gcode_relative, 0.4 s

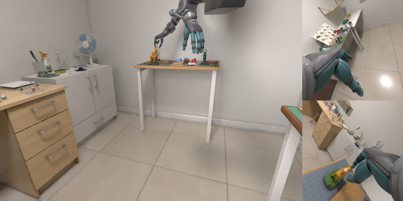R 405 -535 1005, 18 -15 -97, 98 13 16, 16, tips 15 25 125, 15 68 125, 6 44 74, -10 41 66. L 273 408 1017, 7 -4 -100, 27 -96 6, 96, tips 15 12 123, 21 -106 124, 4 -106 125, -13 -107 122. Base. Camera 443 1232 1063, 3 -94 -34, -100 -1 -3

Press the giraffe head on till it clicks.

T1 G91 G1 X1.5 Y-1.3 Z3.7 A0.0 B0.0 C0.0 S16.1
